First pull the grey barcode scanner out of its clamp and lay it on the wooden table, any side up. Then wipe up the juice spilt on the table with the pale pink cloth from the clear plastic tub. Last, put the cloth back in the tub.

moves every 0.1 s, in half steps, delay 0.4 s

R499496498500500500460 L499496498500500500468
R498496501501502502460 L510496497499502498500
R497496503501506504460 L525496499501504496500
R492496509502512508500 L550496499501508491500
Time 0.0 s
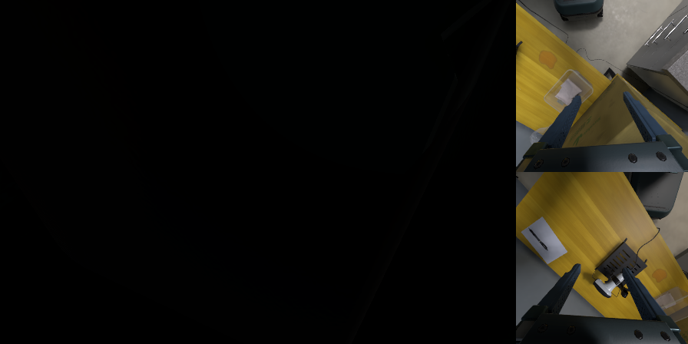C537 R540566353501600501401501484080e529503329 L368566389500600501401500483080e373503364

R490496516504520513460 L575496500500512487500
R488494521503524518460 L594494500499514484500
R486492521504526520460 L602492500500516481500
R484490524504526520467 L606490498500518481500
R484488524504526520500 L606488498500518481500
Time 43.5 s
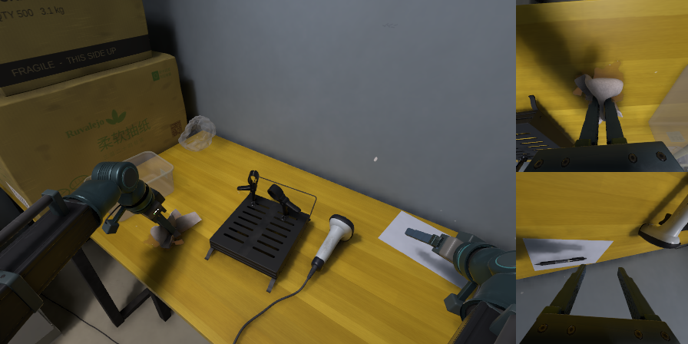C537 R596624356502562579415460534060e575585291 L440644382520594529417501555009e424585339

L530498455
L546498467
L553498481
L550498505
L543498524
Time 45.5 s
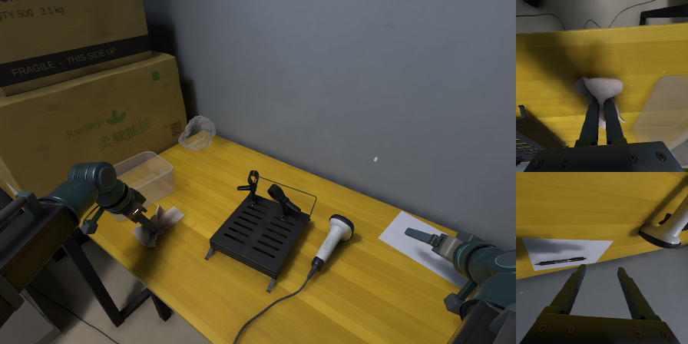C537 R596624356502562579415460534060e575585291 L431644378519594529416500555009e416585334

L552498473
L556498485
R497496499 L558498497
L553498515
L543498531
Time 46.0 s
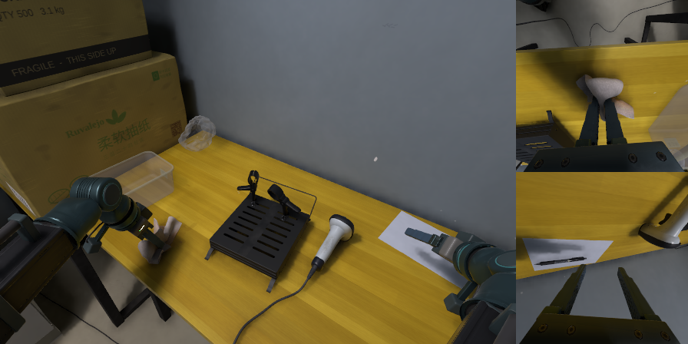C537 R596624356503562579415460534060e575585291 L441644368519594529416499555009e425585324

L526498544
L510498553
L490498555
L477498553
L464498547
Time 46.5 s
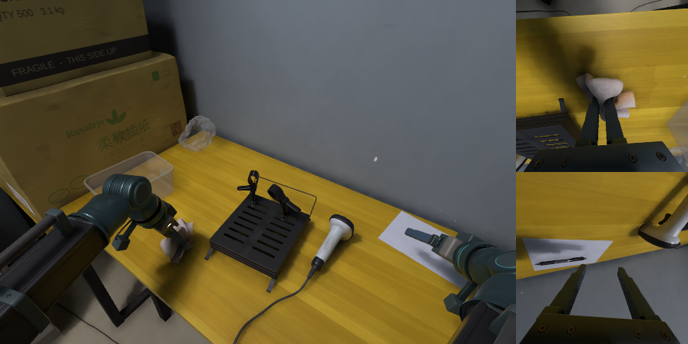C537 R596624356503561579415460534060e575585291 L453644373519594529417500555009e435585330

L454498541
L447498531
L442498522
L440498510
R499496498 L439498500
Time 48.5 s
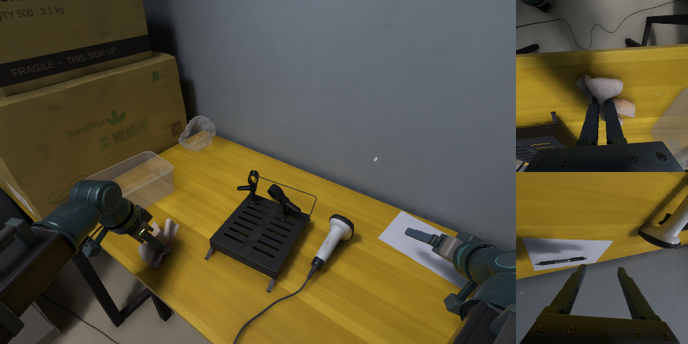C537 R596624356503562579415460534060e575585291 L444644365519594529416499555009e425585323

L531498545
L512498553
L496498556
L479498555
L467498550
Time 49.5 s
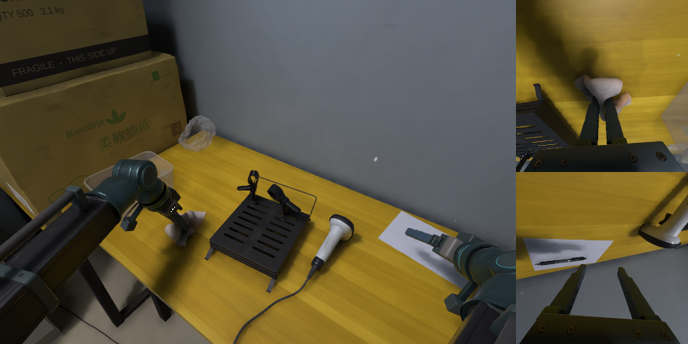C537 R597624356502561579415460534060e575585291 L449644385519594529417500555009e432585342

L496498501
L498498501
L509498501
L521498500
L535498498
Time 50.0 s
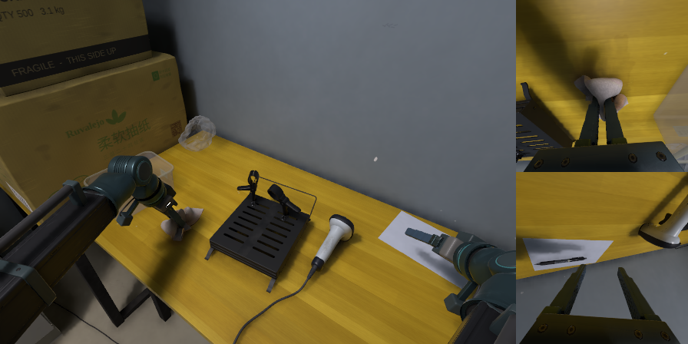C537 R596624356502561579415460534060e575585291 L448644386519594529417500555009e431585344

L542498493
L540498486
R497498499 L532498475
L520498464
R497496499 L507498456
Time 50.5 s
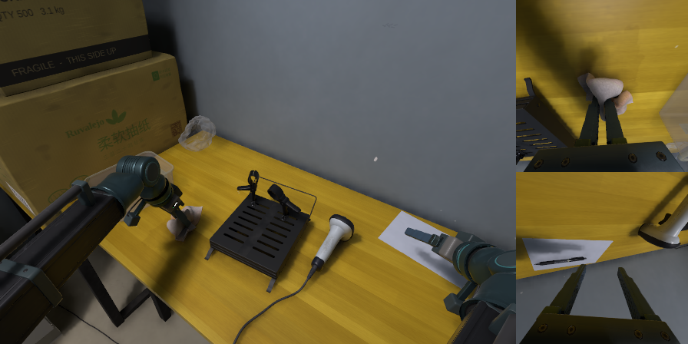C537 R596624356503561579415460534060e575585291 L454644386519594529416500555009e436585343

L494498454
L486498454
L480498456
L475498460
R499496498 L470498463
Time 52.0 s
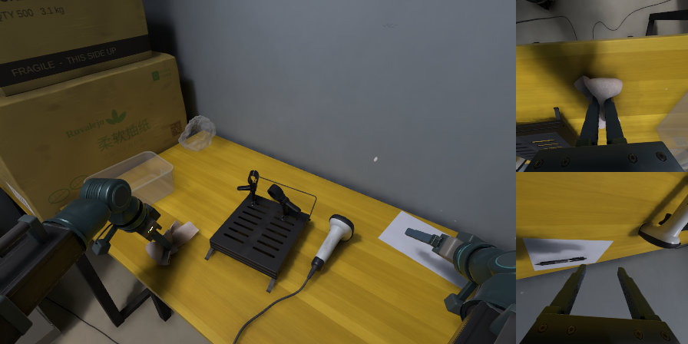C537 R596624356502562579415460534060e575585291 L443644369519594529417500555009e426585327

L523498539
L528498535
L533498532
L539498524
L542498514
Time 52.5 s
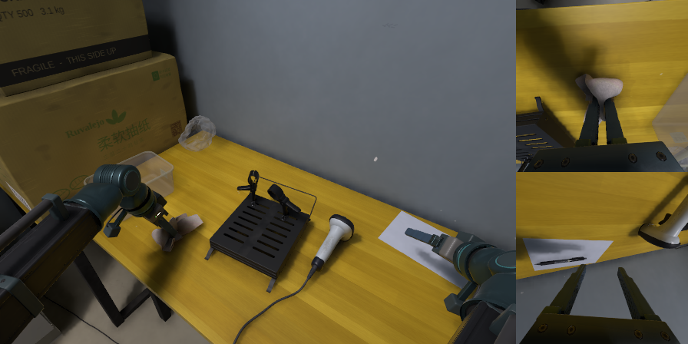C537 R596624356503562579415460534060e575585291 L445644380519594529417500555009e429585338

L539498496
L534498481
L521498466
R497496499 L506498458
L492498454
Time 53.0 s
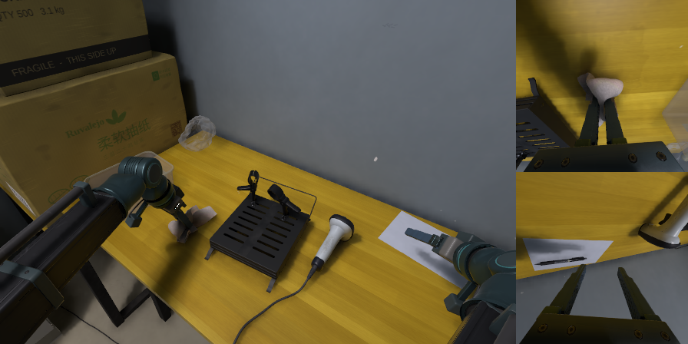C537 R596624356503562579415460534060e575585291 L456644385519594529416499555009e437585342

L484498455
L476498457
L471498461
L465498467
L461498475
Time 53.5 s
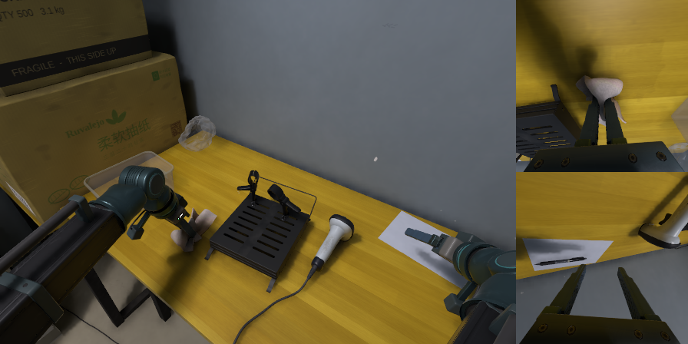C537 R596624356503562579415460534060e575585291 L456644375519594529417500555009e437585332

L461498489
L464498507
L474498523
L486498536
L499498542
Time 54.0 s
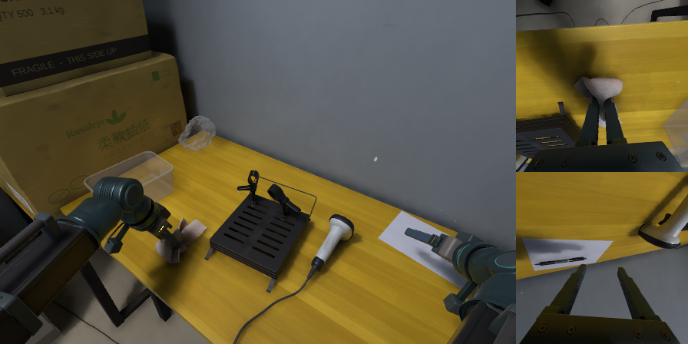C537 R596624356502561579415460534060e575585291 L447644368519594529417500555009e429585326

L509498543
L517498541
L522498537
L523498533
L518498530
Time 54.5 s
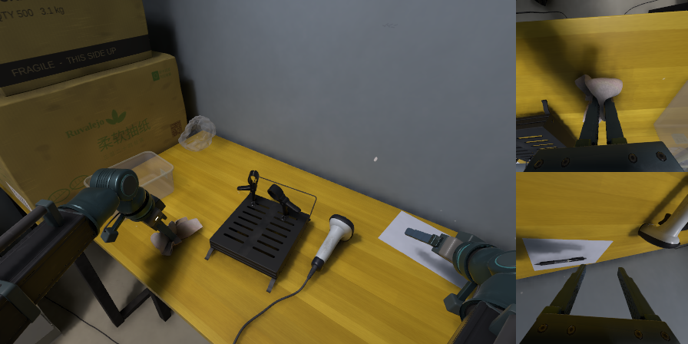C537 R596624356502561579415460534060e575585291 L445644377519594529417500555009e428585335

L497498530
L478498530
L470498526
L474498518
L484498509
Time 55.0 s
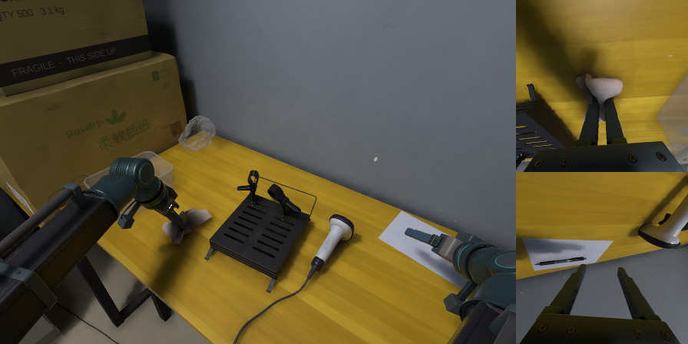C537 R596624356502561579415460534060e575585291 L448644387519594529417500555009e432585343

hold
hold
L496498501
hold
R499490498e502494499 L496490501e501494502
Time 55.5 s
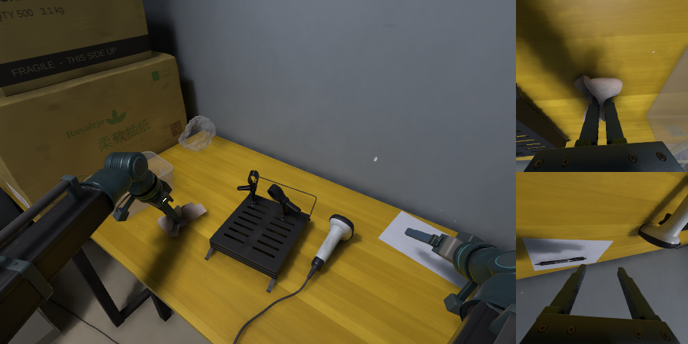C537 R596624356502561579415460534060e575585291 L444644390519594529417500555009e428585347

R499478498e502480499 L496478501e501480502
R497462499e500468500 L496464499e501468502
R497450499e499460498 L497452499e499460498
R499442498e501456496 L499442498e498456494
R499440498e501456496 L499440498e498456492
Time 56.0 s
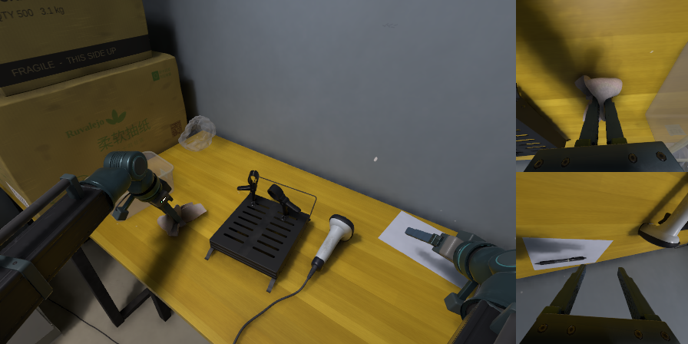C537 R596622356502562579415460534060e575583291 L444642390519594529417500555009e428583347

R497442499e499458496 L499442498e498458494
R497448499e500458500 L497444499e499458498
R499448498e500458500 L497444499e499458498
R499446496e501458497 L499444496e499458498
R499448496e499458498 L499444496e499458498
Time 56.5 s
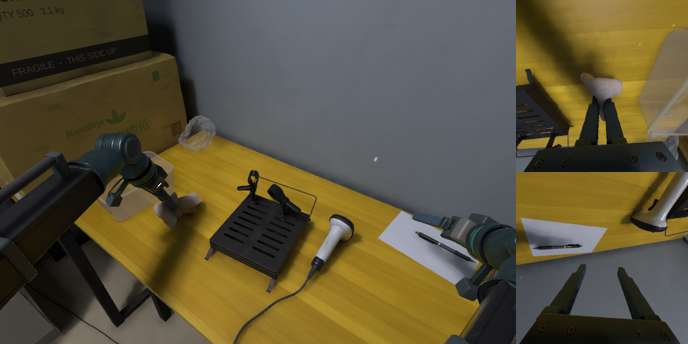C537 R596609356502560580415460533060e575571291 L444629390520593530417500555009e427571346

R497448499e500458500 L499444498e499458498
R497446499e500458500 L497444499e500458500
R497448499e500458500 L497446499e500458500
R499456498e501458504 L497452499e503458503
R499470498e501468504 L499466498e504468505
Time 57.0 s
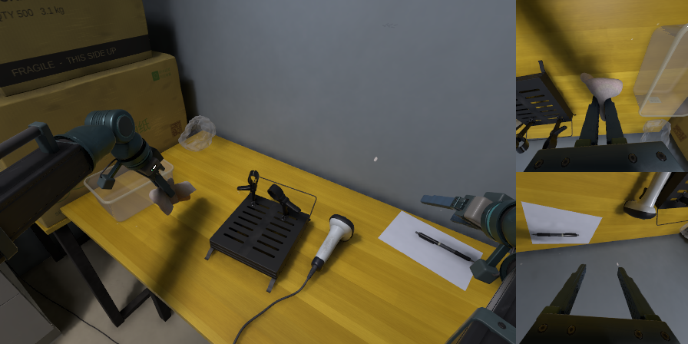C537 R596596356502560580415460533060e575558291 L444617390520593530417500555009e427558346

hold
R497496497
hold
hold
hold
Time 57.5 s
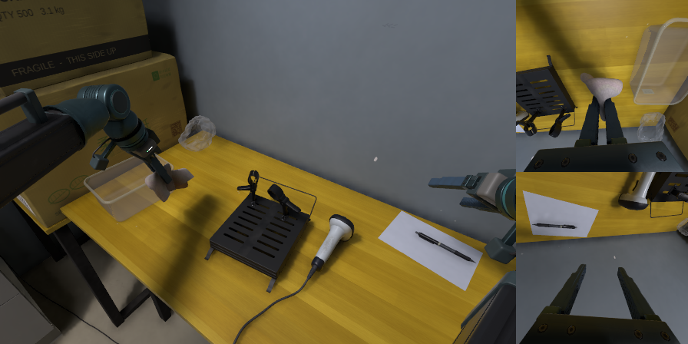C537 R597588356502562579415460534060e575549291 L444608390519594529417500555009e428549347

hold
hold
L487496506
L473496515500502500500
L455496529500504500500
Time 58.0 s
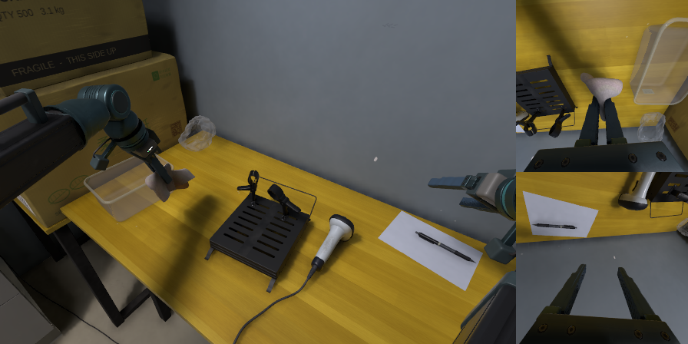C537 R596588356502562579415460534060e575549291 L444608390519594529417500555009e428549347

L439496540500506500500
L431496547500508500500
L426496550500508500500
L422496552500508500500
L422496552503508501500
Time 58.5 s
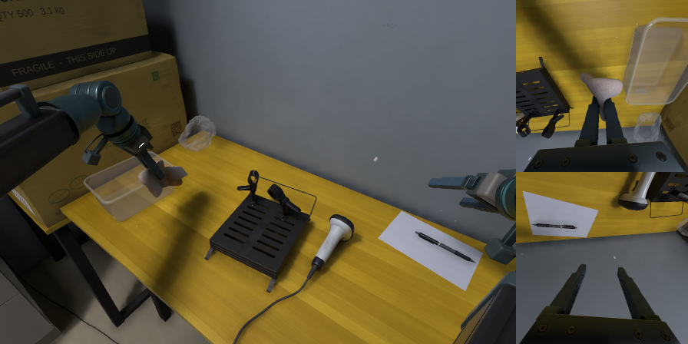C537 R596588356502562579415460534060e575549291 L433608398520594528419500558009e420549354

L426496550503508501500
L436496543500508500500
L453496531500506500500
L468496518
L485496507501502502500
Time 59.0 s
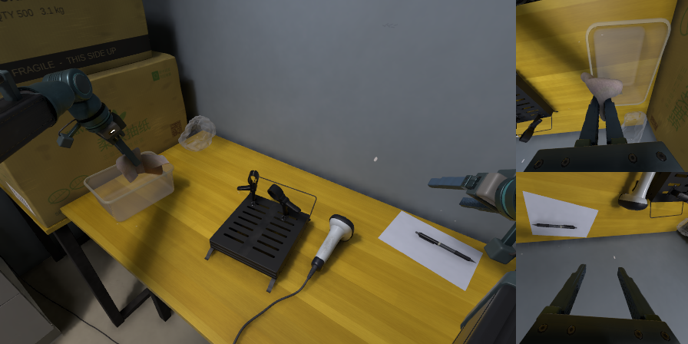C537 R596588356502562579415460534060e575549291 L414608411522594527423500564009e401549369

hold
hold
hold
L497496499
hold
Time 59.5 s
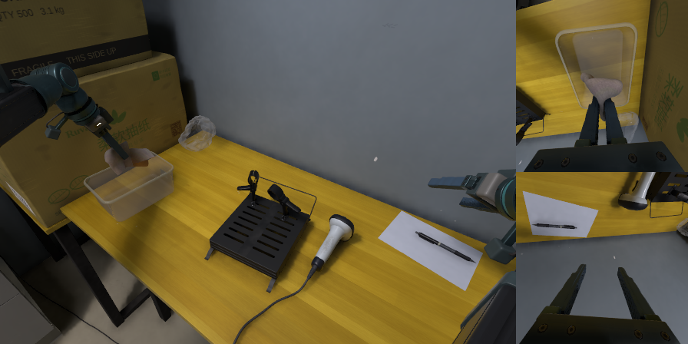C537 R596588356502562579415460534060e575549291 L407608417522594526425500566009e394549375

hold
hold
hold
R499498498 L499498498
R499510498e501512502 L499508498e498512501
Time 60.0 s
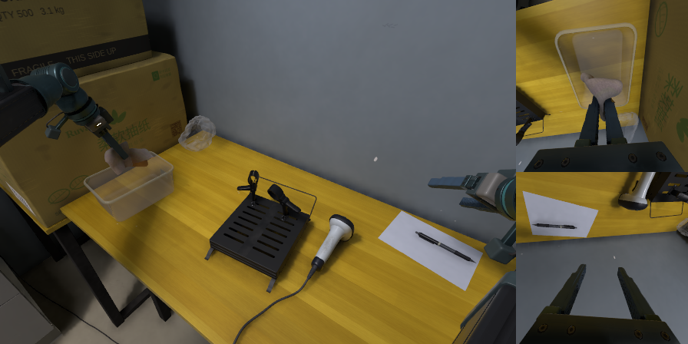C537 R596588356503562579415460534060e575549291 L407608417522594526425499566009e394549375

R497524499e500528500 L499524498e498528501
R497538499e501538502 L497538499e499538503
R499548498e501544504 L497548499e501544504
R499552496e502544506 L499554496e502544506
R499550496e501542504 L499552496501502497500e501542504
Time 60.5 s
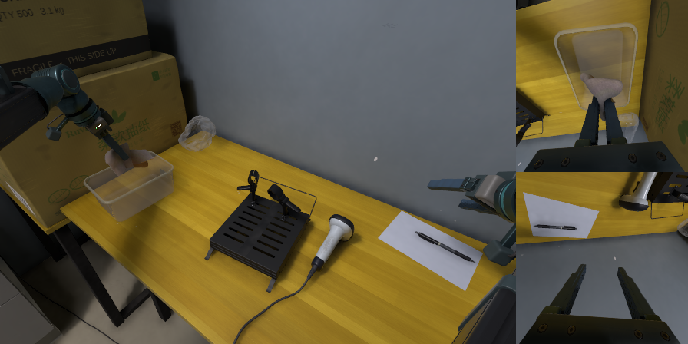C537 R596591356502562579415460534060e575552291 L407611417522594526425500566009e394552375

R499544498e501542502 L499548498e499542503
R497544499e501542502 L499548498e500542500
R499546498e501542502 L499550498e503542501
R499546498e501542502 L499550498e503542501
R499544498e500542500 L499550498e501542502
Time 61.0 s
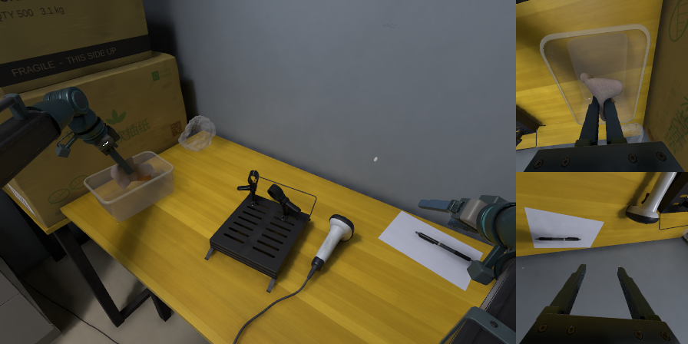C537 R596604356502563578415461534060e575565292 L407624417522594525425500567009e394565376

R497540497e499542498 L497546499e499542498
R499530496e498542494 L497536499e496542495
R499516498e501526497 L499520496e496526495
L499502496
hold
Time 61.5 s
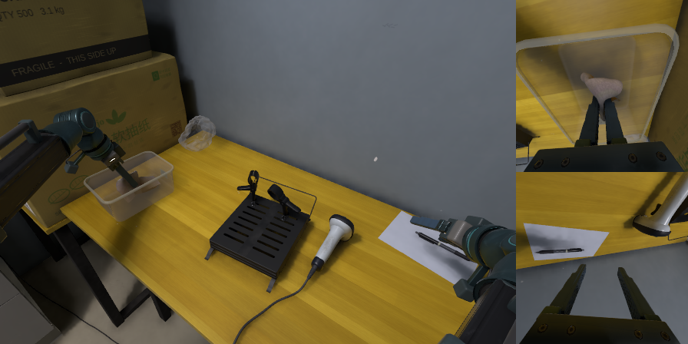C537 R596617356502563578415461534060e575577292 L407636417522594525425500567009e394577376

hold
hold
L500496500500500500540
L500496500500500500540
L499496498500500500540
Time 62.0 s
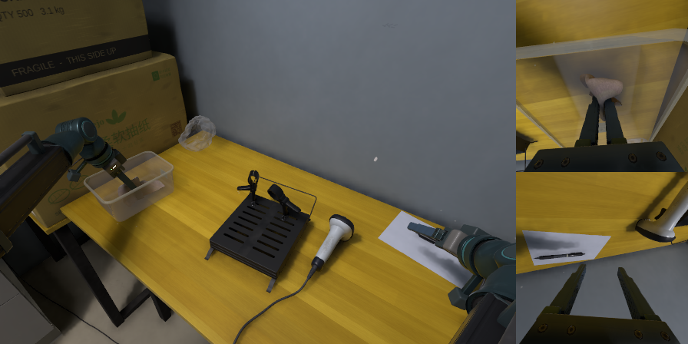C537 R596619356503561579415460534060e575580291 L407639416523594526425500567009e394580375

L497496499500500500540
L497496499500500500535
hold
hold
hold
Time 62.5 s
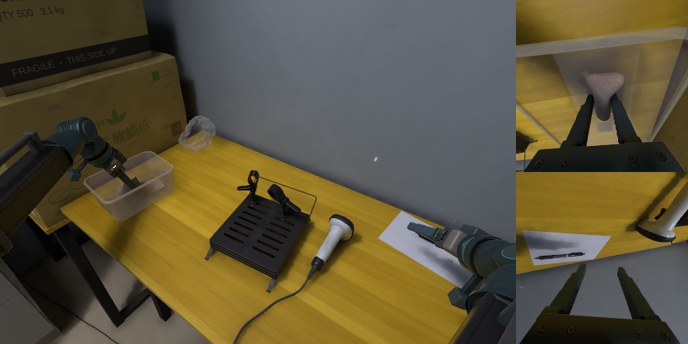C537 R596619356502562579415460534060e575580291 L407639417523594526425500566045e394580375

hold
hold
hold
hold
hold
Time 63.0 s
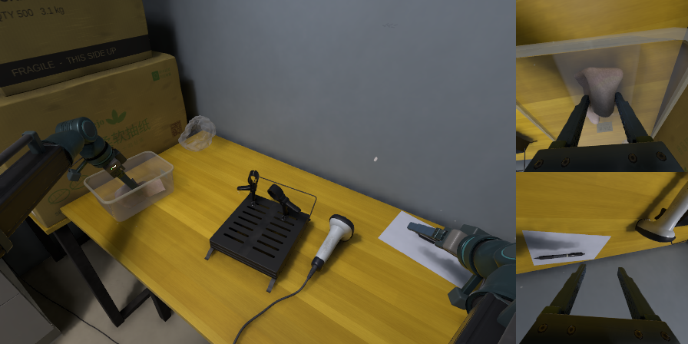C537 R596619356503562579415460534060e575580291 L407639417523594526425500566049e394580375

hold
hold
hold
hold
R499492498 L499492498
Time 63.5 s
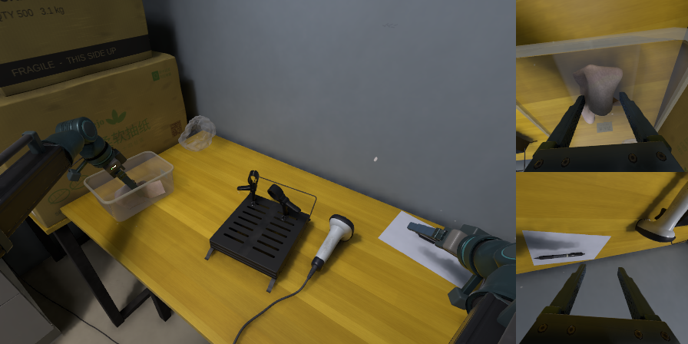C537 R596619356503562579415460534060e575580291 L407639417523594526425500566066e394580375

R499482498e500486500 L499482498e502486499
R497468497e500472500 L499470498e502472499
R497456497e499464498 L499456498e499464498
R499444498e501458497 L499444498e496458495
R499440498e501456496 L497440499e496456493
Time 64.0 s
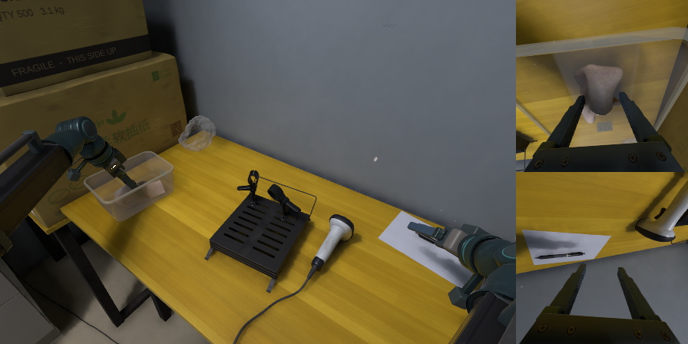C537 R596617356502562579415460534060e575579291 L407637417523594526425500566066e394579375

R499442498e499458498 L497440499e496458495
R499446498e500458500 L499442498e499458496
R499446498e500458500 L499442498e499458498
R497448499e500458500 L499444498e499458498
R497448499e500458500 L497444497e499458498
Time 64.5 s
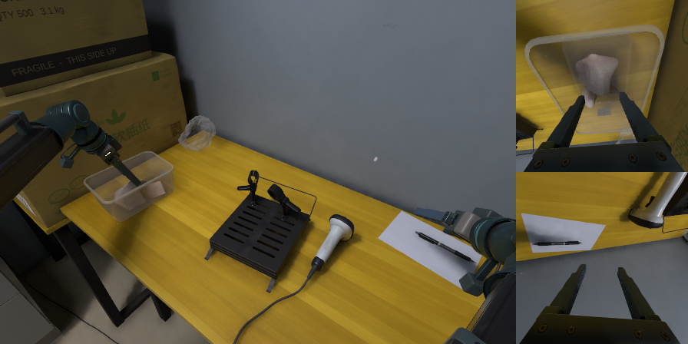C537 R596604356503560580415460533060e575567291 L407625417524593527425500566066e393567375

R497448499e500458500 L499444496e499458498
R499450498e501458502 L499448498e502458499
R499460498e502458506 L499456498e506458506
R499476498e501474504 L497472499e504474505
hold
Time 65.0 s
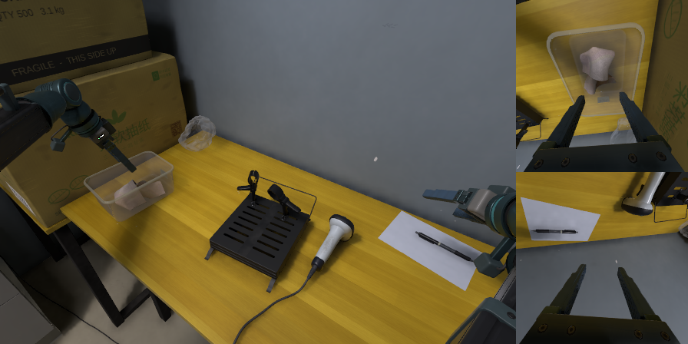C537 R596593356502560580415460533060e575555291 L407613417524593527425500566066e393555374

hold
hold
hold
L499496498
hold
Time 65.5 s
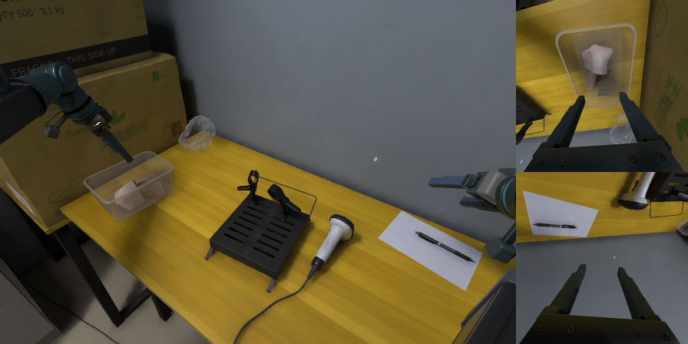C537 R596588356502562579415460534060e575549291 L407608417523594526425500566066e394549375

hold
hold
hold
hold
hold
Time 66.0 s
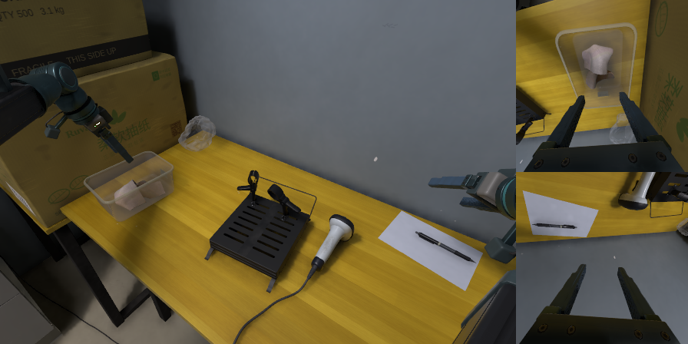C537 R596588356502562579415460534060e575549291 L407608417523594526425500566066e394549375

hold
hold
hold
hold
hold
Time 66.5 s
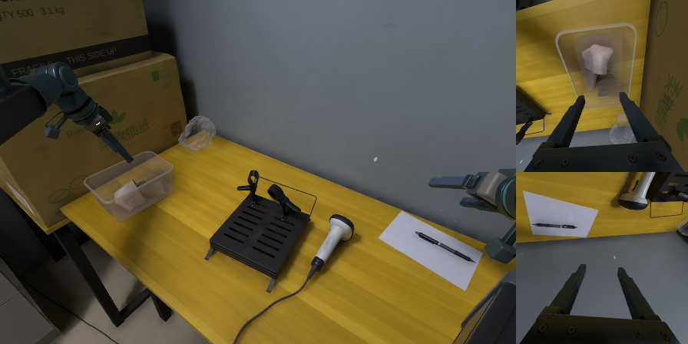C537 R596588356502562579415460534060e575549291 L407608417523594526425500566066e394549375

hold
hold
hold
hold
hold
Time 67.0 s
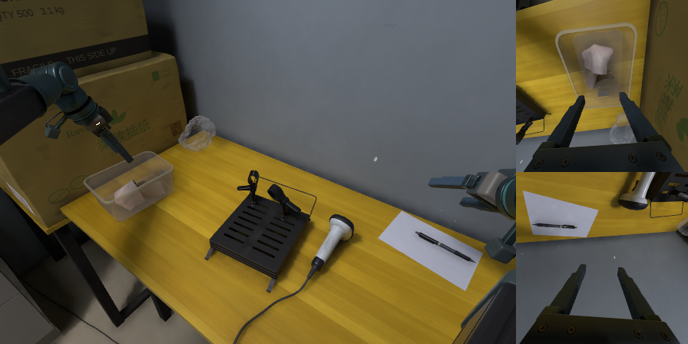C537 R596588356502562579415460534060e575549291 L407608417523594526425500566066e394549375

done
